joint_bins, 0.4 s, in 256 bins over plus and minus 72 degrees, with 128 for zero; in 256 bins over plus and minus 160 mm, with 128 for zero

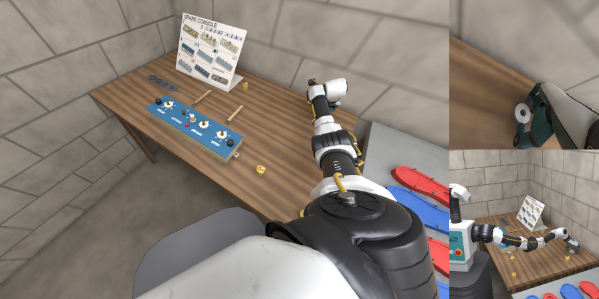R joints 41 50 41 12 -62 46, 431 -771 6, 0 -1 -100, 27 -96 1, 30, tips 16 16 107, 16 78 107, 6 44 74, -10 40 66, -22 39 60. Torso joints 288. Base. Head -25 52. Camera 98 -38 554, 49 -26 -83, -42 -91 3

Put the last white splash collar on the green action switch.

128 127 126 127 130 128 80 128 128 128 128 128 128 128 128 128 128 128 128 128 128 128 128 128 128 128 128 128
